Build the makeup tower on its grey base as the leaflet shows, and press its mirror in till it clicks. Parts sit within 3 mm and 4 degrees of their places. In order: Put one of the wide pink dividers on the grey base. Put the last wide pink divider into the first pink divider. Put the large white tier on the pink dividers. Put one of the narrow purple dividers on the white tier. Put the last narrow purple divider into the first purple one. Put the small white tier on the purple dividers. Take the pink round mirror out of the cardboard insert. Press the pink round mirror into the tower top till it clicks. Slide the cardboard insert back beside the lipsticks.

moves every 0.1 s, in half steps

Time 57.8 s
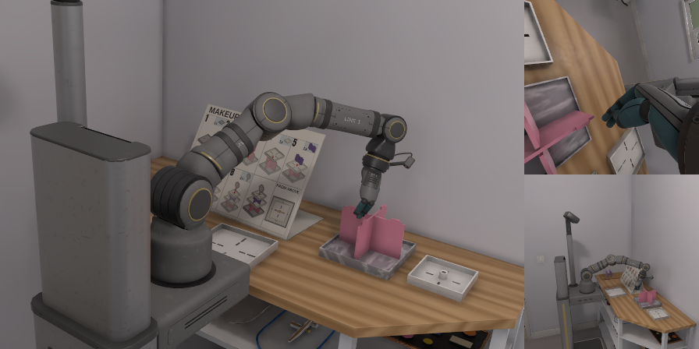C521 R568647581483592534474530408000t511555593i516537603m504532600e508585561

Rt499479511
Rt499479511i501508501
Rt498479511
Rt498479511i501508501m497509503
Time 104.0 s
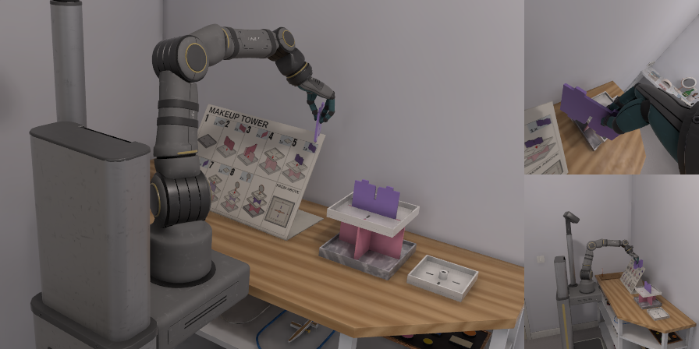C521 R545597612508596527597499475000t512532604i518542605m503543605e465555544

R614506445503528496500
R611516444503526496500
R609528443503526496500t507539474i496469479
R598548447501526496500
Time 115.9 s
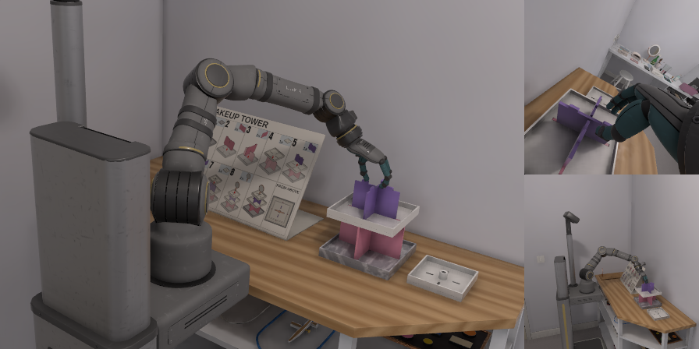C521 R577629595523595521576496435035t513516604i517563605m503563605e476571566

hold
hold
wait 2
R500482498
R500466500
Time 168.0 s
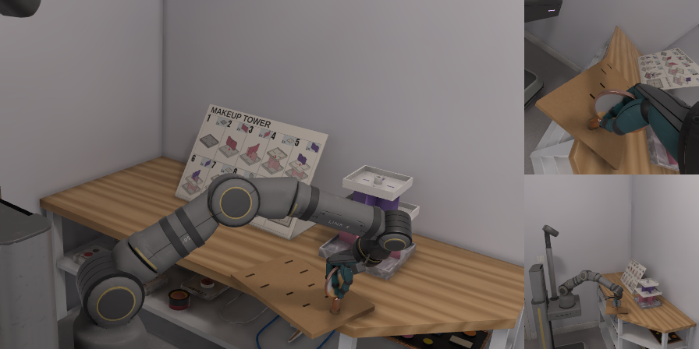C521 R551667526499600501437498578004t512528605i518545605m503545605e494607498

Rt501508498i499496499m500498500
Rt501510497i499494498m500497499
Rt501508498
Rt500506498i500495498
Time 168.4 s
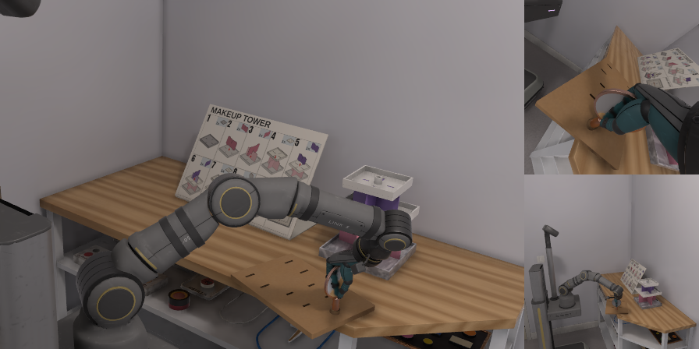C521 R551667526499600501437498578003t513529604i517545606m503545606e494607498

Rt500504499i500496499m500498499
Rt500503499i500497499
R500498500500498502500t500503499i500498499
R502500498503496507500t500503499
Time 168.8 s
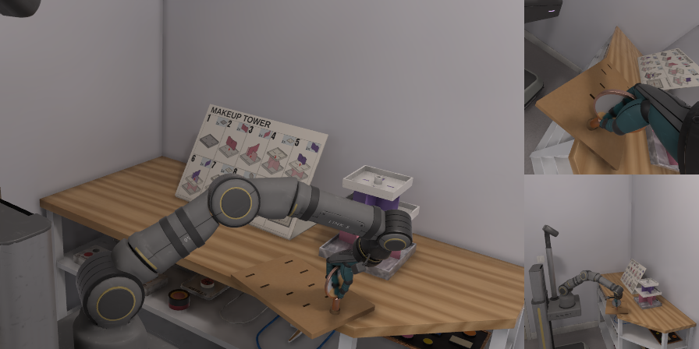C521 R551667526498600501437498577004t512528605i518545605m503545605e494607498

R505498497504496509500t500503499
R505498495508498510500
R503496494507500507500t500506498i500496499
R503494494507500505500t501509497i499495498
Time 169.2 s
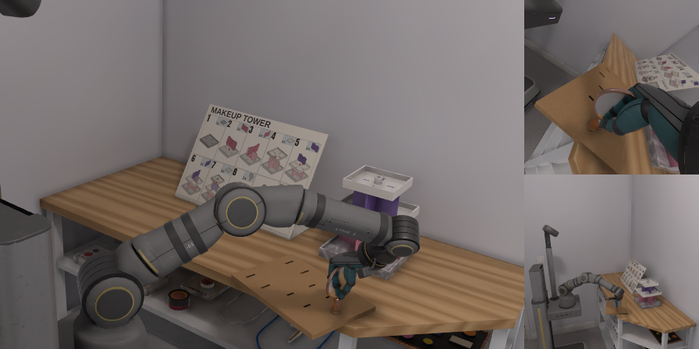C521 R551667525493600505436491576004t512529604i518545605m503545605e497610496

R502488498t501510497i499494498m501497499
R502484500t501509498
R499480504t501509497
R500476510t501508498
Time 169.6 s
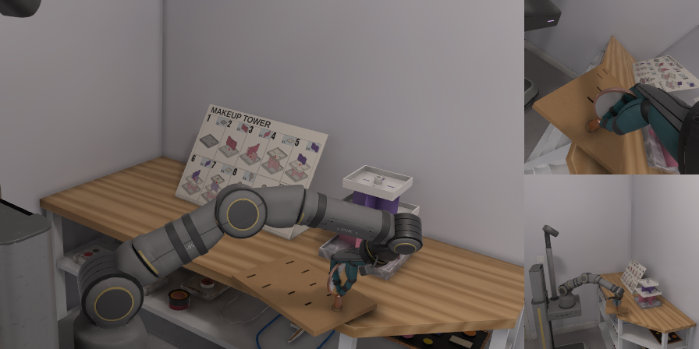C521 R551664525492599507436490576003t512529604i517544605m504545606e498611495

R501476518t500506498i500497499m500498499
R501480527502500502500t500505499
R500484533t500504499i500498499
R500486535m500499499
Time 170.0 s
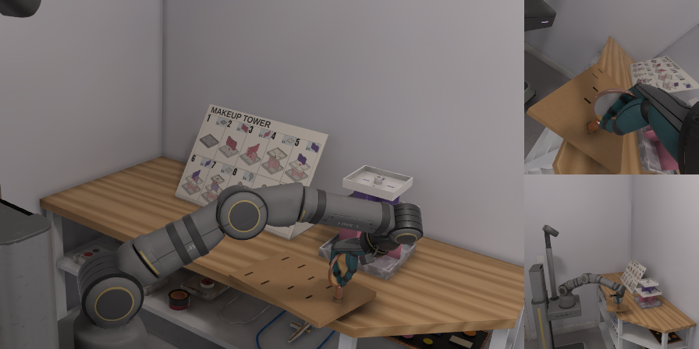C521 R552661530491599507436489576004t512527605i517544605m504545605e498612496

R500486535t501504499i500499500
R500488533
R499490524
R499494514
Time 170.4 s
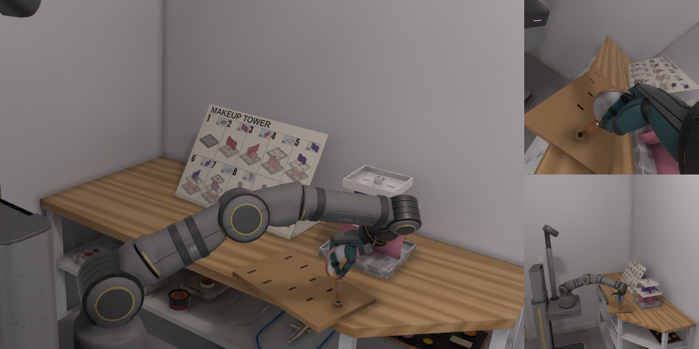C521 R551659535491599507436489576005t512528605i518545606m504545605e499614498

R501498504
Rt500503499
hold
hold
R500472500m500499500
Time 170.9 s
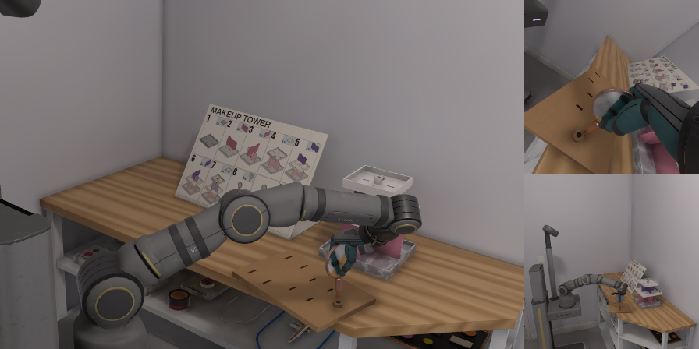C521 R552659536491599507436489576005t512527605i518545606m504545605e499614498

R498446502500502500500t501505499
R487426502500514500500t501506499
R473428501500528500500t501505499e448422504
R455432502502538502500e420396501
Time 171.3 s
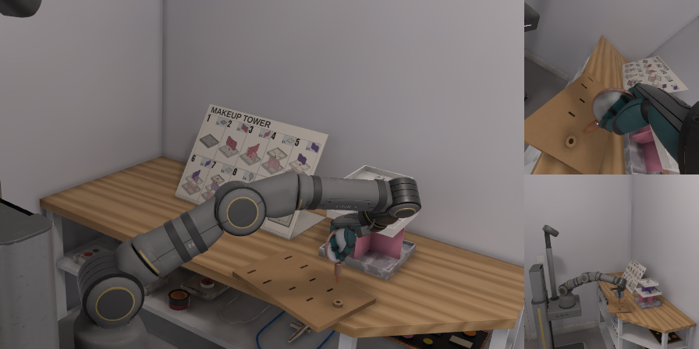C521 R550649536492599508442489580004t513528605i518545606m504545606e495608497

R440438503502542502500t500503499
R434448504502542502500
R433456501502540502500
R445468502502534502500
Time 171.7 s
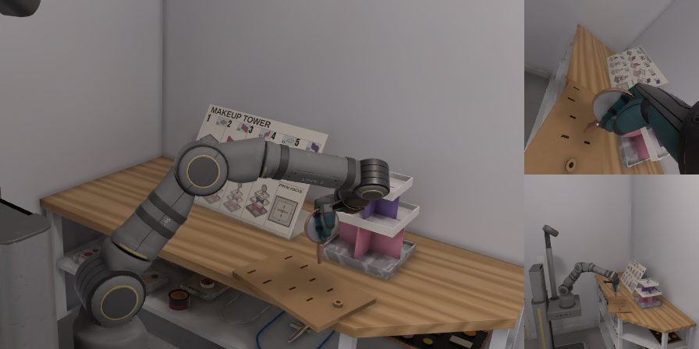C521 R539639537493599511465487593004t512528605i518545606m504545606e478590495

R457478500502524502500i500498499
R477488502500514502500
Rt501503499
hold
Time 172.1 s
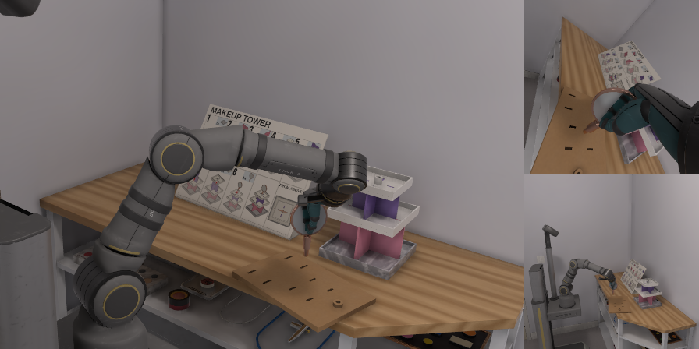C521 R533636537494599513476486596004t512528605i518545606m504545606e470585492

hold
R500500500t500506499i500497499 B503498500
Rt501508498i500496499 B511492500
Rt501509497m500498499 B522482500
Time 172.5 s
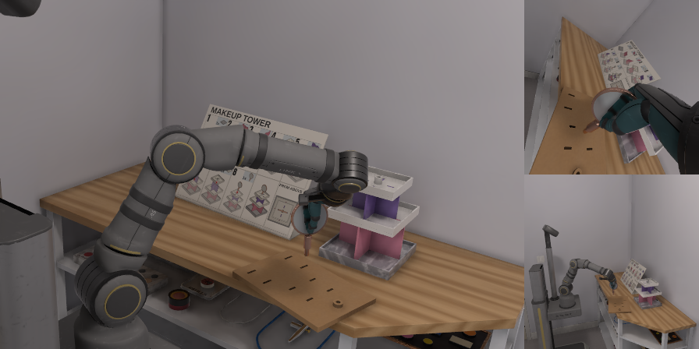C521 R534636537494599512476486596004t513529605i518545606m504545606e471585493

Rt500506498 B533473500
Rt500504499i499497499m500498499 B542466500
B548462499
Rt500503499m500499499 B551459499
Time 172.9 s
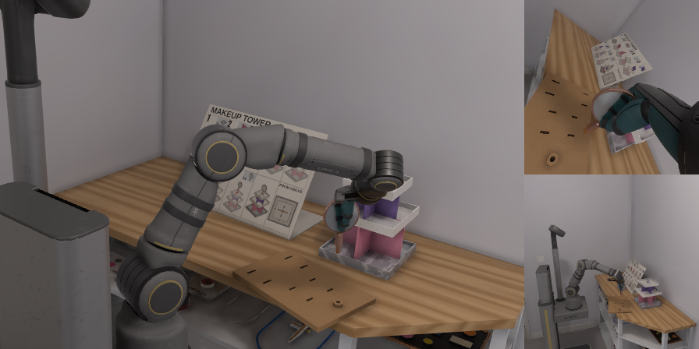C521 R554636543494599512476487596004t513528604i518545606m504545606e491585499

Ri500498499 B550460499
B546463500
B539468500
Rt501508498i500496498 B530475500
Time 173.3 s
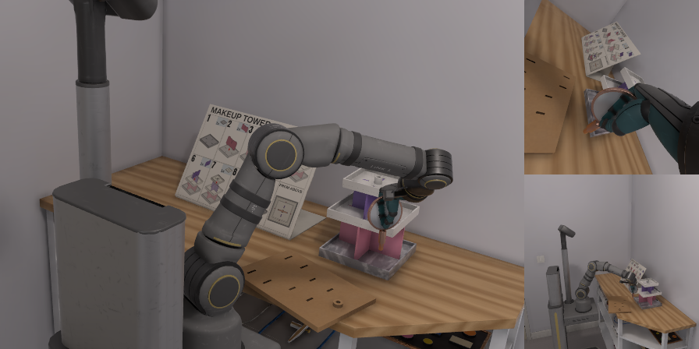C521 R578636550493599512476487596004t512528604i518545606m504545605e514585505

Rt501512497i499493498m500497499 B519485500
Rt502514496i499491497m500496499
Rt501512496m500495498
Rt501509497i499493497m500496498
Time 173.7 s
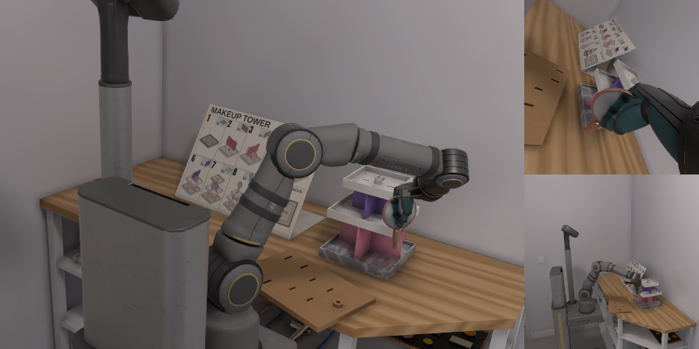C521 R583636552493599512476487596002t513530604i518545606m504545606e520585507

Rt501507498i499495498m500497499
Rt501505498i500496498m500498499
Rt501504499i500497499
Rt501503499m500499499
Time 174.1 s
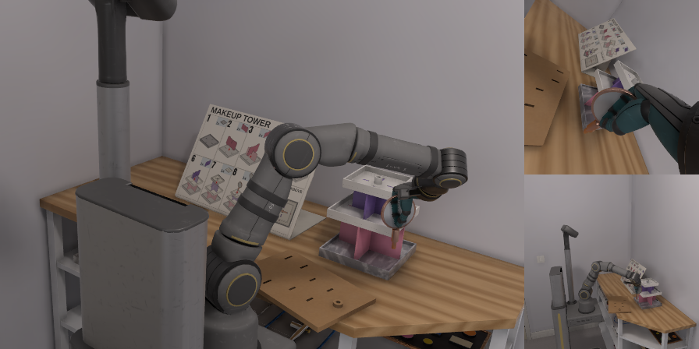C521 R583636552493599512476486596004t513529604i518545606m504545606e519585507

Ri500498499
Rt500503499
hold
Rt500506499i500496499
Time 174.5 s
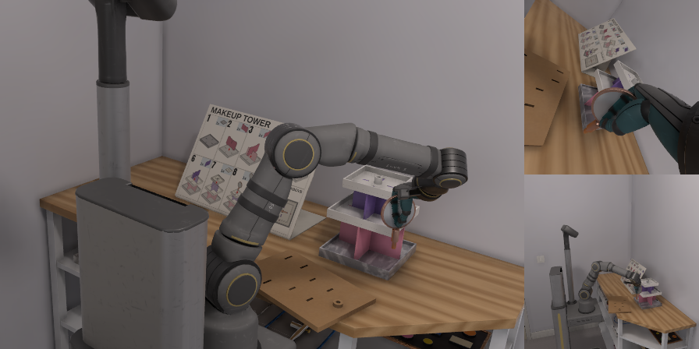C521 R583636552493599512476486596004t513528604i518545605m503545605e519585507

Rt501510497i499494498m500497499
R498484508500506500500t501512496i499492497
R499464518502514500500t501509497i499494497
R493438537502526500500t501506498i500495498
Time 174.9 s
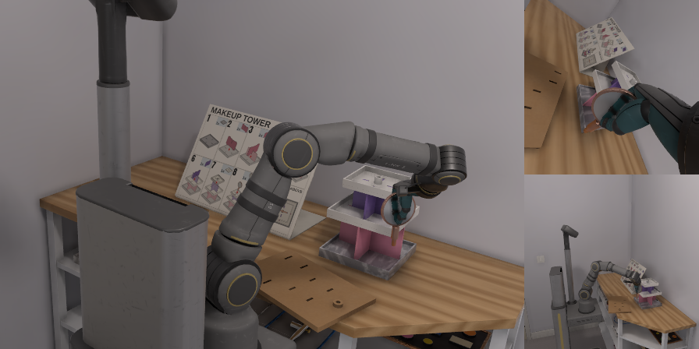C521 R583634553494599513479486597003t513530604i518545605m503545606e518584507

R488422555502534500500t500504499i500496499m500498499
R481412568502540500500
R478408573504542501500
R477408575504542501500t500504499i499497499
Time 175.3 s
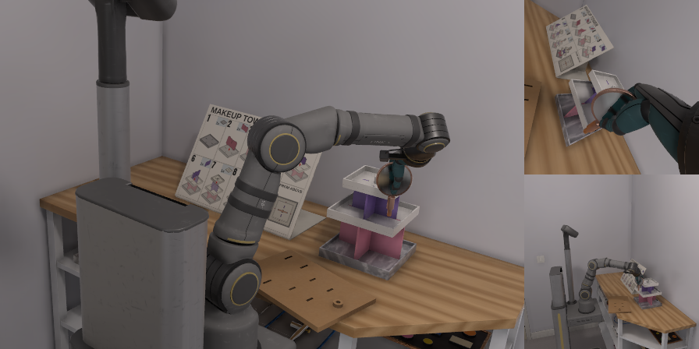C521 R580619564497599515502485599004t512529604i518545606m503545606e511581505

R479408577504542501500
R485418587504544501500t500503499
R496434597504544501500i500498499
R508462609504544499500
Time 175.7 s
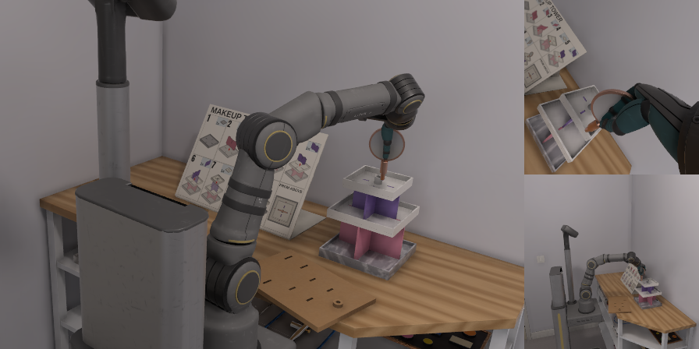C521 R577604579501599517528483595004t512528605i517544606m503545605e508581506

R517488613504542499500
R519514601504540499500
R517532581502534498500t501506499i500497499
R513544549502524498500t501508498i500496499
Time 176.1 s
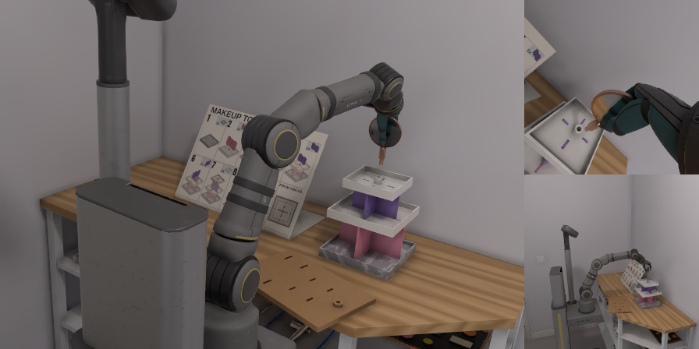C521 R580604597506598518550481585004t512528604i518545605m503545605e510584516

R508546524
R503536505t500505499i500497499
Rt500504499
Rt500503499
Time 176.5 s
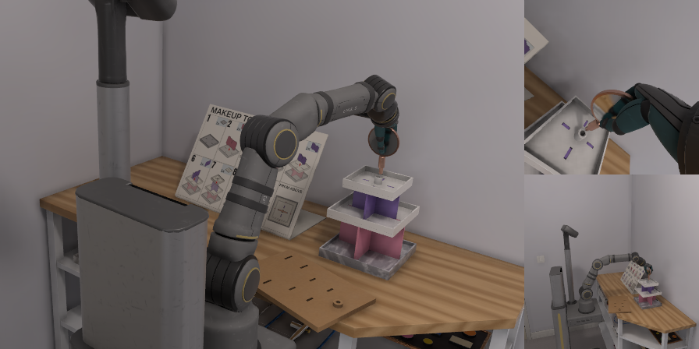C521 R581611600507598519554480582004t512528605i518544606m503545605e509584517

Ri499498499
hold
Rt501503499
Rm500499500
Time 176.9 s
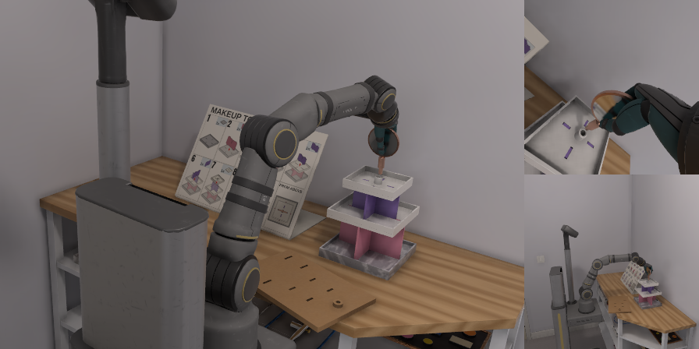C521 R581611600507598519554480582004t512528605i517545605m503545605e509584517

Rt501505499
Rt500507498i500497499
Rm500498499
Rt500505499
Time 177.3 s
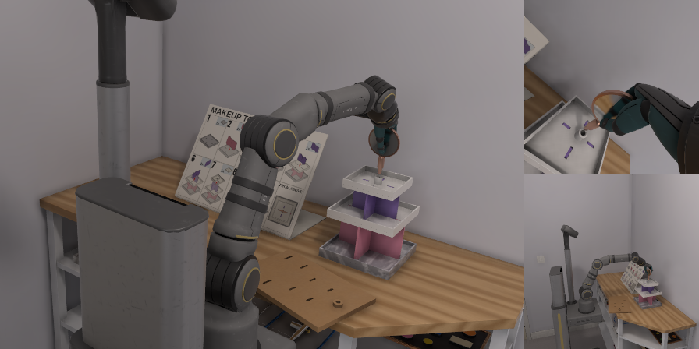C521 R581611600507598519554480582004t512529604i517545605m503545606e509584517

Rt500503499i500498499m500499499
R502498500493500503500
R502496502487500506500
R503496505482500507500t501506498i500497499m501498499
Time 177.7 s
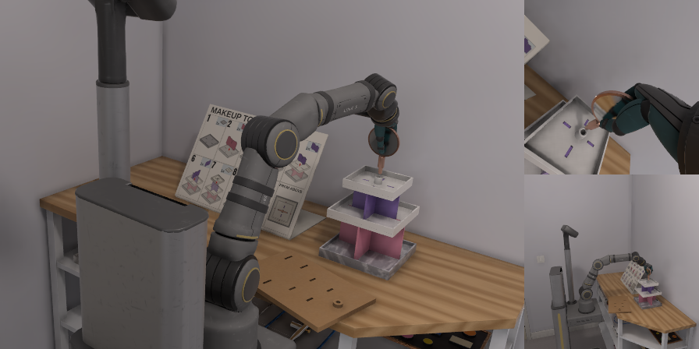C521 R581611600506599515554484582004t512528604i518545605m503545605e510585518

R503496505483498505500t501510497i500495498m501497499
R504496503487498504500t501514495i499492497m501496498
Rt502516494i499490496m500495497
Ri499490496m500494497
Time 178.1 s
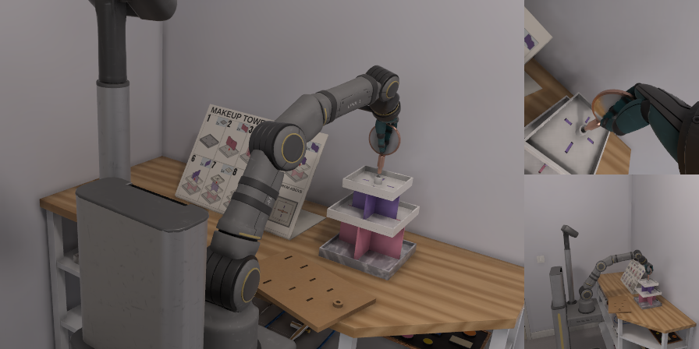C521 R581610601503600507554492584002t512530604i517545605m504545605e514588523

hold
hold
Rt501514495m500495498
Rt501513496i500491497
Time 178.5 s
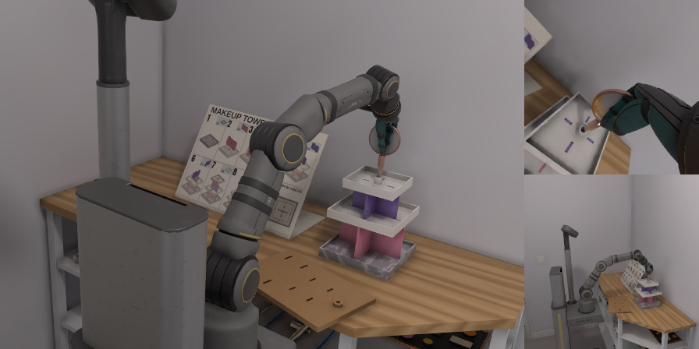C521 R581610601503600507554493584002t512530604i517544605m503545605e514588523

Rt501511496i500492497m500496498
Rt501510497i499493497
Rt501508498i499495498m500497499
Rt501506499i499496499m500498499
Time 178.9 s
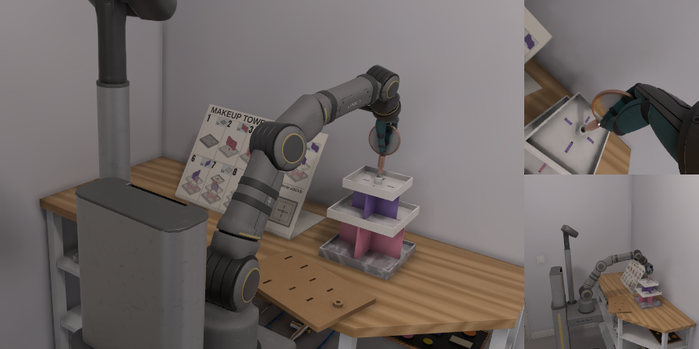C521 R581610601503600507554493584003t512529604i517544605m503545606e514588523

Rt501505499i500497499
R500502500502502500500t501504499i500497499
R498506498506506501500t500504499
R499508496508506500500t500503499i500498499m500499500
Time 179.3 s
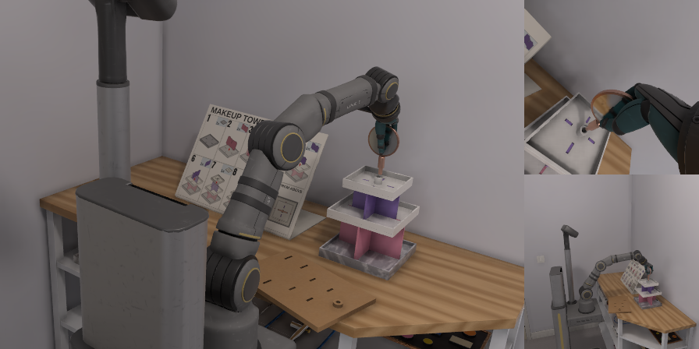C521 R581611601503600509555491583004t512528605i518545606m503545605e513588522

R499510496
R500512498t500503499
R500514500
hold
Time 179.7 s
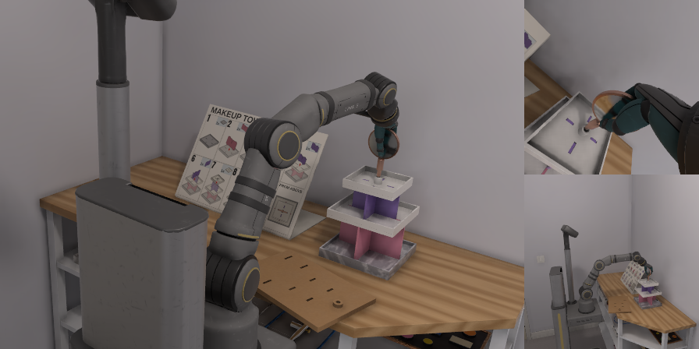C521 R581613600504599511556489582004t512528604i518545605m503545606e511586520

hold
R502504500
Rt500504499
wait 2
Rt501504499m501498499
hold
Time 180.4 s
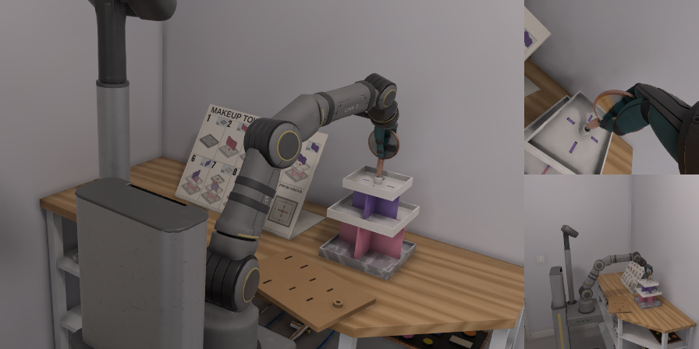C521 R581614600504599511556489582004t512528604i518545605m503545606e511586520

hold
R502498502498500502500t501506498i500497499m500498499
R502496502494500501500t501507498i500496499
R501496504490500500500t501508498
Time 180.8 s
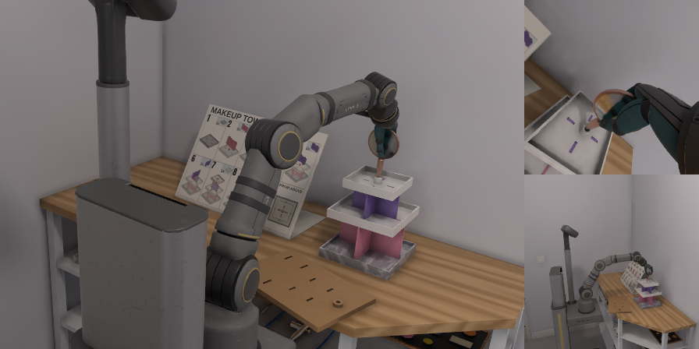C521 R581613600503600508556492582003t512529604i518545606m504545606e512587521

R502496502488500500500t501509498i499494498m500497499
Rt501507498i499495498
Rt500505498i499496498
R500498500t500504499i500497499m500498499
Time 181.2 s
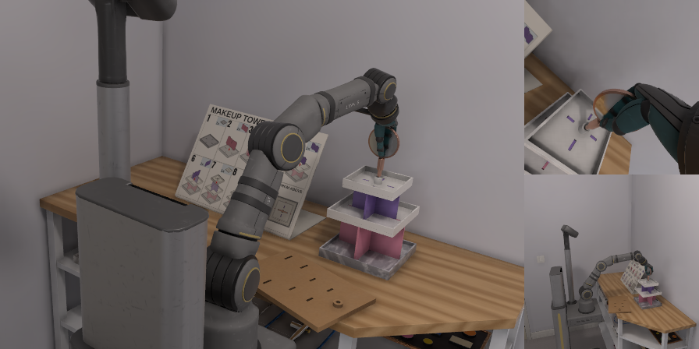C521 R581613601503600504556495583003t512529604i518545605m504545606e513589524

Rt500504499
Rt501504499i500498499
Rt501503499
hold
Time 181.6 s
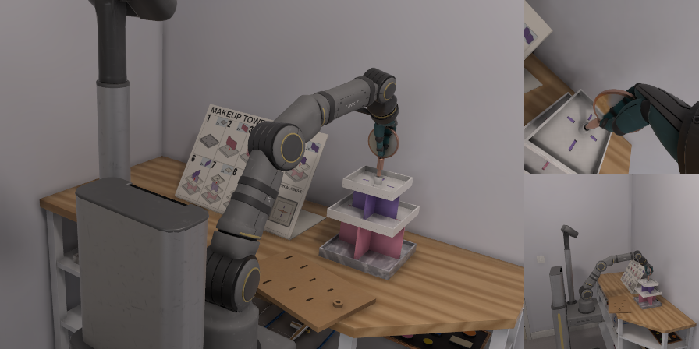C521 R581613601503600504556495583004t513528604i518545605m504545606e513589524

hold
Rt500507498i500496499m500498499
Rt501512497i499494498m500497498
R502498498t501513496i499492497m500496498
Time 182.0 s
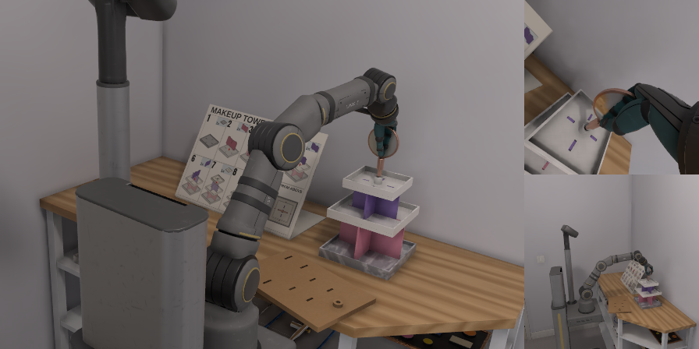C521 R581613601503600504556495583003t513530604i518545605m503545606e513589524

Rt501510497i499493497
Rt500508498i500494498m500497498
Rt500506499i500496499m500497499
Rt500504499m500498499
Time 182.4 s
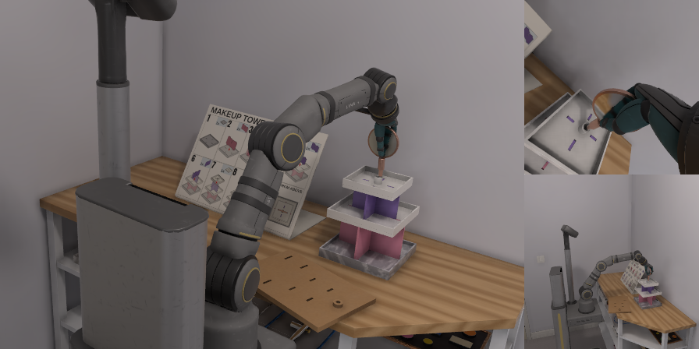C521 R581613601503600504556495583003t512529605i518545606m503545606e513589524

Rt500504499i499497499
R500498500500498500500t500503499
R500498500500496500500i500498499
R498498502500494500500t500503499m501499499
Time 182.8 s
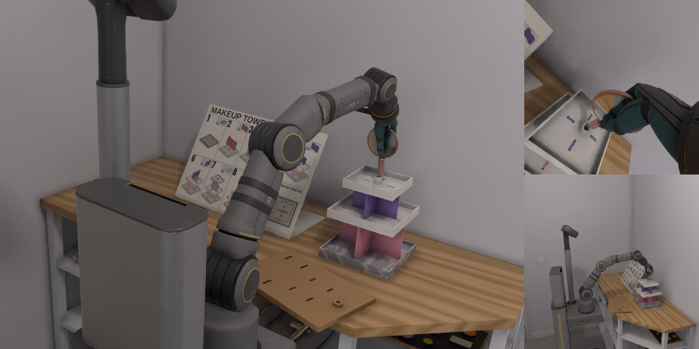C521 R581613601503600504555495583004t512528605i518545606m503545605e513589524

Rt500503499
hold
R502500498m500499500
R502502498t501505499
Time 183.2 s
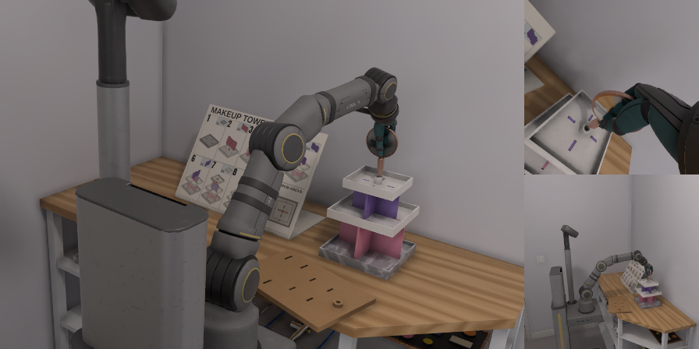C521 R581613601503600504554495584004t512528605i518545605m504545606e513589524

R500504498t501507498i500497499m500498499
R500506500t501506498m500498499
R500508500t500504499
R502508500i499497499
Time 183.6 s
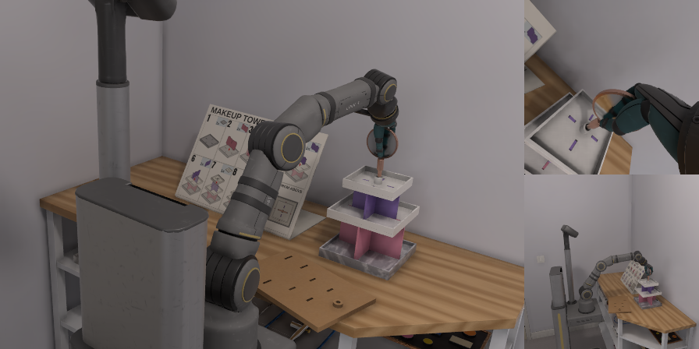C521 R581614601503600504554495584004t512529604i518545605m504545605e513588523

R502508500t500506498i499496499
R502508500t501508498
Rt501506498
Ri500497499
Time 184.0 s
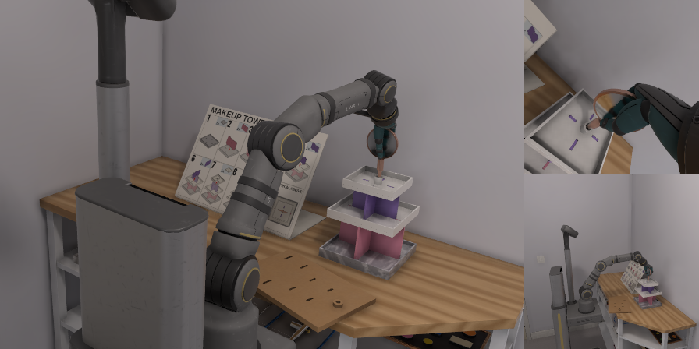C521 R581614601503600504554495584003t512529604i518545606m504545605e513588523

Rt501504499
hold
Rt501508498i499496498m500498499
hold
Rt501507498
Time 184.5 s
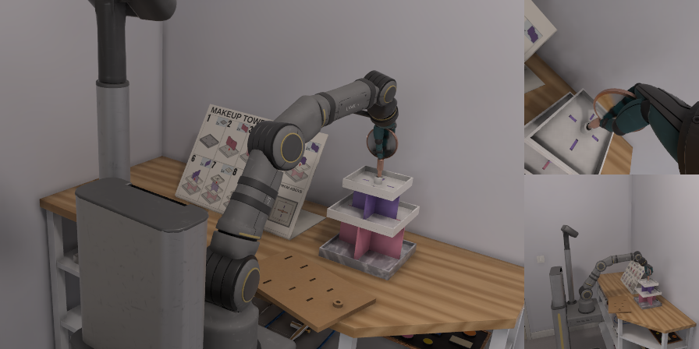C521 R581614601503600504554495584003t512529604i517544605m504545605e513588523

Rt501509497i500495498m500497499
Rt501511497i500494498
Rt501512496i500493497
hold
Rt501510497i499494498
R502500500t501509497
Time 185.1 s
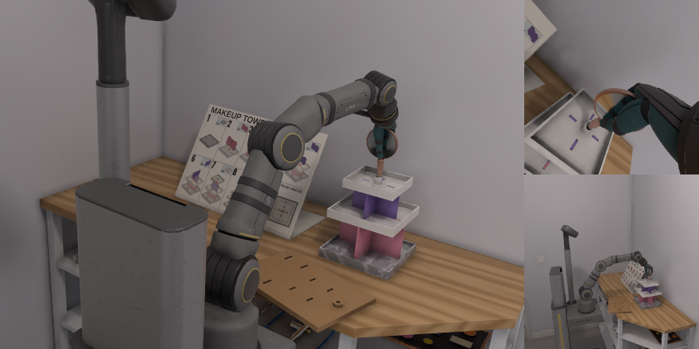C521 R581614601503600504554495584003t512529604i518544605m503545605e513588523

R500496500
Rt501508498i500495498
Rt501507498m500498499
R500498498t501506498i500496498
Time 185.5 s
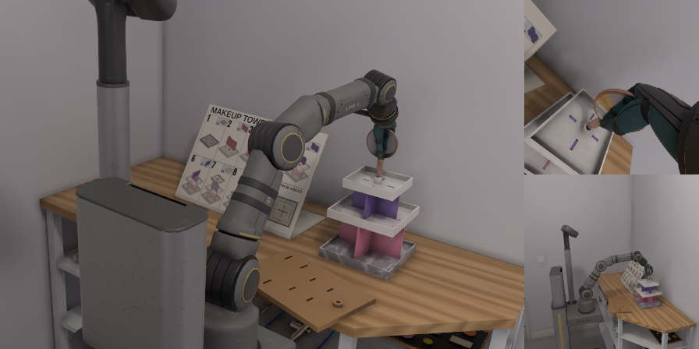C521 R581614601503600504554495584003t512529604i518544605m503545605e513588523

R500498498t500505499i500497499
hold
Rt501508498i500496499
Rt501507498
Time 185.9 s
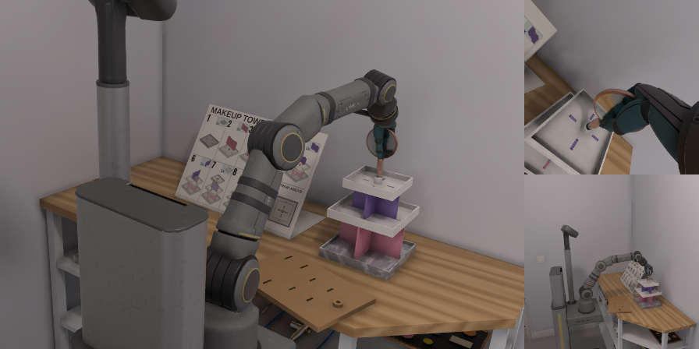C521 R580614601503600504554495584003t512529605i518545606m503545605e513588523

Rt500505499
Rt500504499i499497499
Rt500503499m500499500
hold
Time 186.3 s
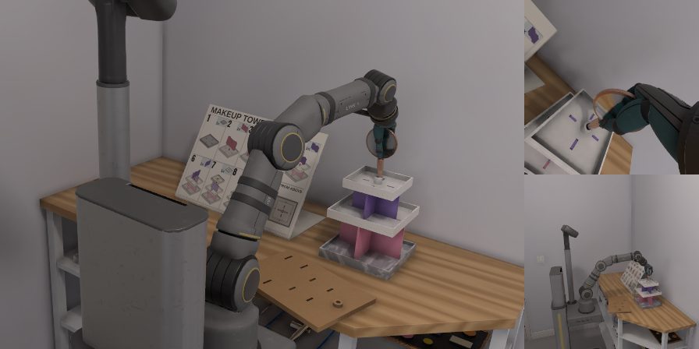C521 R580614601503600504554495584004t512529605i518545606m503545605e513588523

Rt500503499i500498499
R500498500
R498496498t500502499
hold
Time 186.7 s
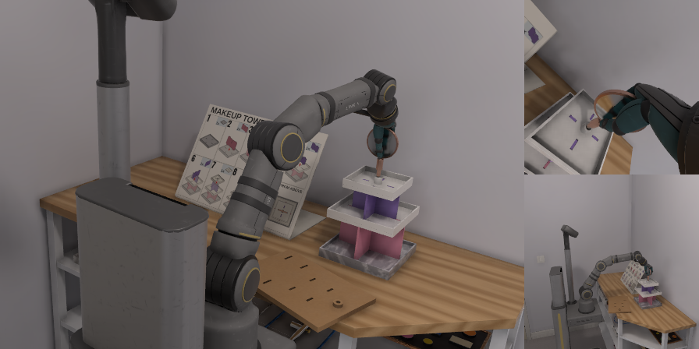C521 R580614601503600504554495584004t512528605i518545605m503545606e513588523

hold
R500500500t501506499i500497499m500498499
R500502500t501511497i500495498m500497498
Rt501514496i499492497m500496498
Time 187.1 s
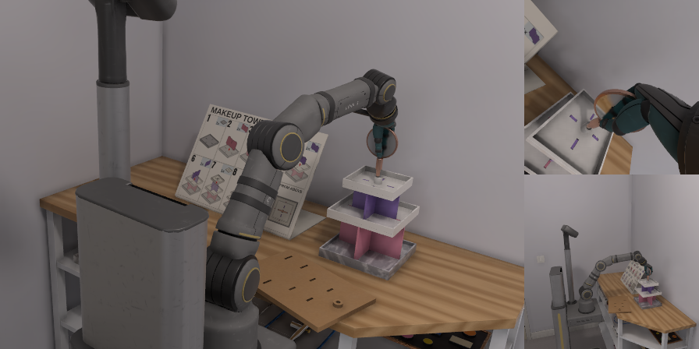C521 R580614600503600504554495584003t512529604i518545605m503545606e512588523

R500502498t501511497i499493498
R500502498t501508497i499494498
R500504498t501506498i500495498m501497498
R502506500t501505499i500496499m501498499
